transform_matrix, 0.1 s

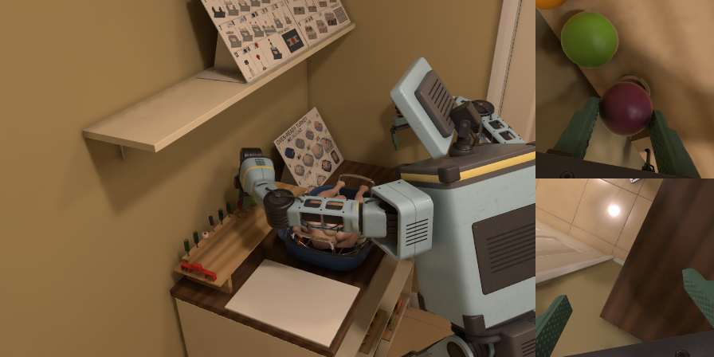R 593 -204 226, -27 -10 -96, 21 96 -16, 110. L 614 531 146, 21 16 -96, -97 11 -20, 49. Base. Camera -855 937 1097, 82 -29 -49, -36 -93 -7
right matrix: -0.938 0.213 -0.273 0.593 0.247 0.964 -0.096 -0.204 0.243 -0.157 -0.957 0.226; gripper: 0.110
left matrix: -0.073 -0.974 0.214 0.614 -0.981 0.109 0.160 0.531 -0.179 -0.198 -0.964 0.146; gripper: 0.049
base: 0.000 0.000 0.000

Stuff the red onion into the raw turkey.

left matrix: -0.072 -0.974 0.213 0.610 -0.981 0.108 0.160 0.528 -0.179 -0.197 -0.964 0.163; gripper: 0.047
